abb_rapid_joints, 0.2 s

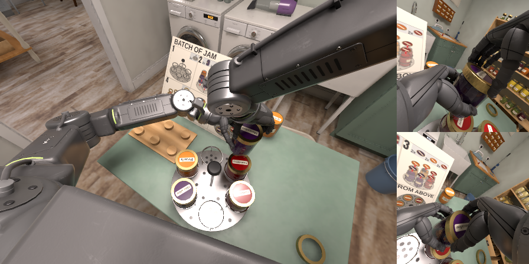R joints 136 -1 -126 117 102 -75 148, 411 -22 242, 0 0 -100, 67 -74 0, 65, tips 6 -2 104, 18 74 105, 4 78 106, -10 75 103, -23 73 92. L joints 48 43 -66 105 123 -40 10, 410 -18 190, -61 -71 -34, -76 65 0, 63, tips 12 -2 105, 17 -77 105, 3 -78 105, -10 -77 102, -23 -74 92. Torso joints 792. Base. Camera 123 23 601, 54 17 -82, 30 -95 0
T_ROB_R: MoveAbsJ [135.9,-1.4,-125.6,116.8,102.1,-75.0,148.1], vmax, fine, tool0;
T_ROB_R: g_MoveTo 65.3;
T_ROB_R: Set_thumb [6.0,-1.8,104.1];
T_ROB_R: Set_index [18.2,74.5,105.2];
T_ROB_R: Set_middle [4.2,77.6,106.1];
T_ROB_R: Set_ring [-9.6,74.6,103.0];
T_ROB_R: Set_little [-23.4,72.6,91.9];
T_ROB_L: MoveAbsJ [47.8,42.7,-65.7,105.2,122.8,-39.9,9.7], vmax, fine, tool0;
T_ROB_L: g_MoveTo 63.3;
T_ROB_L: Set_thumb [12.1,-1.7,104.6];
T_ROB_L: Set_index [17.5,-77.4,105.4];
T_ROB_L: Set_middle [3.1,-77.8,105.3];
T_ROB_L: Set_ring [-10.5,-77.2,101.9];
T_ROB_L: Set_little [-23.1,-73.6,91.7];
Set_torso [792.0];
Set_base [0.0,0.0,0.0];

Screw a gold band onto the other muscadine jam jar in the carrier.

T_ROB_R: MoveAbsJ [135.9,-0.6,-125.1,117.7,101.0,-75.0,147.0], vmax, fine, tool0;
T_ROB_R: g_MoveTo 50.3;
T_ROB_R: Set_thumb [14.7,40.8,99.6];
T_ROB_R: Set_index [15.9,45.7,100.2];
T_ROB_R: Set_middle [3.3,66.0,104.5];
T_ROB_R: Set_ring [-8.2,66.2,102.8];
T_ROB_L: MoveAbsJ [47.8,42.9,-65.7,105.6,122.8,-39.7,9.9], vmax, fine, tool0;
T_ROB_L: g_MoveTo 48.3;
T_ROB_L: Set_thumb [15.9,-47.5,94.0];
T_ROB_L: Set_index [16.8,-51.4,103.2];
T_ROB_L: Set_middle [3.3,-63.7,103.3];
T_ROB_L: Set_ring [-9.9,-70.0,102.0];
T_ROB_L: Set_little [-23.3,-73.6,91.7];
Set_base [0.0,0.2,0.0];
